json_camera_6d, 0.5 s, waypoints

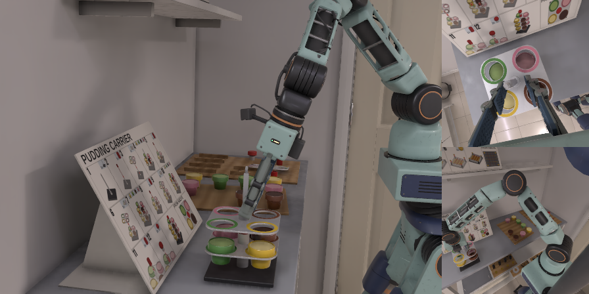R 61 117 1050, -36 89 27, 25 -19 95, 42. Base. Camera 474, 3 -98 -20
{"arm": {"position": [0.061, 0.117, 1.050], "rotation": [-0.900, -0.407, 0.156, 0.250, -0.189, 0.950], "gripper": 0.042}, "base": [0.000, 0.000, 0.000]}

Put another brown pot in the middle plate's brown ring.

{"arm": {"position": [0.120, 0.092, 1.093], "rotation": [-0.925, -0.350, 0.151, 0.228, -0.189, 0.955], "gripper": 0.042}, "base": [0.000, 0.000, 0.000]}
